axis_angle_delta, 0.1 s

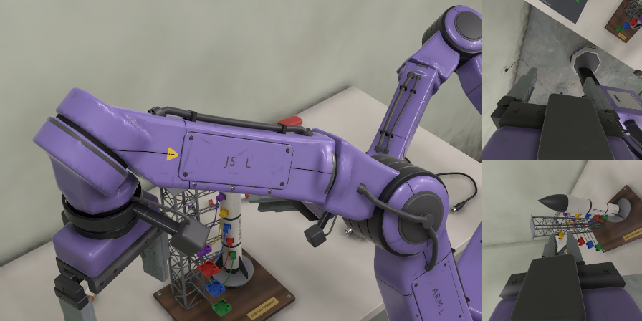R 476 43 307, 87 16 -46, -34 -45 -82, 22. L 368 470 562, 0 0 -100, 0 -100 0, 94. Camera 11 765 1132, 44 -62 -65, -82 -57 -1

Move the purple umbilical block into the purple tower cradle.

right position: 1.2 0.5 -1.8; rotation: 0.48 -0.62 -0.61 11.4
left position: 0.0 0.0 0.0
